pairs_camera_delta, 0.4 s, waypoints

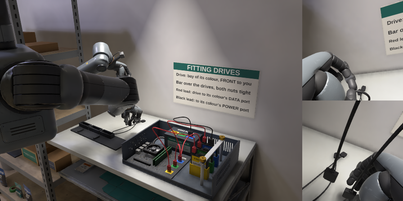R -113 111 1318, -22 83 51, 65 -27 71, 26, tips 17 25 123, 25 68 124, 6 68 125, -13 41 67. L -120 -90 1249, 34 88 32, -20 40 -89, 0, tips 17 -38 107, 24 -50 109, 6 -44 65, -13 -42 58. Base. Camera 636, -3 -94 -34

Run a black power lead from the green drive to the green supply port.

R: position x=-1 y=-1 z=+2 rotation rx=+0.0 ry=+1.3 rz=-0.1 grip=-12 thumb thumb_x=+0 thumb_y=+5 thumb_z=+0 index index_x=+0 index_y=-6 index_z=+0 middle middle_x=+0 middle_y=-8 middle_z=+0 ring ring_x=+0 ring_y=+0 ring_z=-2 | L: position x=+0 y=+0 z=+0 rotation rx=+0.1 ry=-0.4 rz=-0.3 thumb thumb_x=+1 thumb_y=-3 thumb_z=-1 index index_x=+0 index_y=+3 index_z=-2 middle middle_x=+0 middle_y=+0 middle_z=+0 ring ring_x=+0 ring_y=+1 ring_z=+1 | base forward=+0 left=+0 turn_left=+0.0
